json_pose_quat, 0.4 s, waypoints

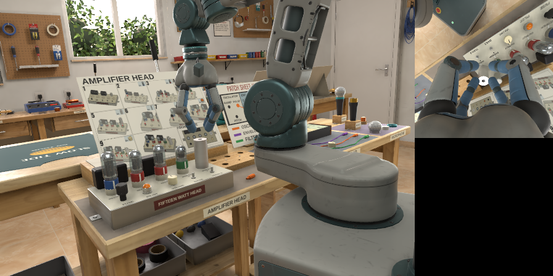R 426 -73 177, 1 1 -100, 100 -8 0, 36, tips 0 -28 157, 27 0 157, 0 27 157, -28 0 157. Base. Camera -31 525 306, 57 -79 -22, -82 -58 -7
{"arm": {"position": [0.426, -0.073, 0.177], "rotation": [0.002, -0.735, -0.678, -0.005], "gripper": 0.036, "thumb": [0.000, -0.028, 0.157], "index": [0.027, 0.000, 0.157], "middle": [0.000, 0.027, 0.157], "ring": [-0.028, 0.000, 0.157]}, "base": [0.000, 0.000, 0.000]}

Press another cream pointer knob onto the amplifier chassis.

{"arm": {"position": [0.398, -0.203, 0.147], "rotation": [0.002, -0.865, -0.502, -0.001], "gripper": 0.037, "index": [0.028, 0.000, 0.157], "middle": [0.000, 0.028, 0.157]}}
